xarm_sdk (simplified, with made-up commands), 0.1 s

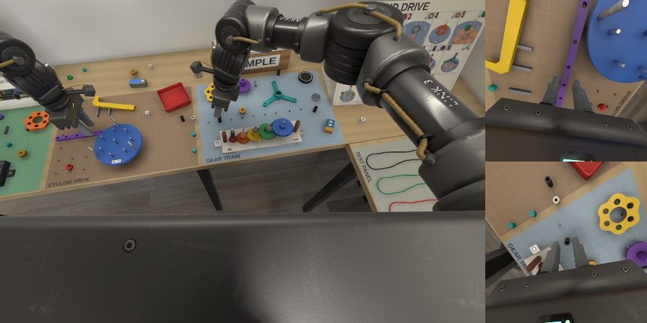R 559 74 63, 2 25 -97, 99 -11 0, 24. L 511 492 40, -1 0 -100, -99 -16 1, 27. Base. Camera 111 0 633, 42 0 -91, -1 -100 0
right.set_servo_cartesian([559.3, 74.4, 63.5, -179.7, -14.6, 83.4])
right.set_gripper_position(189)
left.set_servo_cartesian([510.7, 491.9, 39.8, 179.6, -0.1, -80.8])
left.set_gripper_position(205)
base.move(0.0, 0.0, 0.0)

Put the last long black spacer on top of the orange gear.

right.set_servo_cartesian([558.4, 73.7, 58.6, -180.0, -14.7, 83.7])
left.set_servo_cartesian([510.8, 490.5, 35.4, 179.8, -0.1, -80.8])
base.move(0.1, 0.0, 0.0)
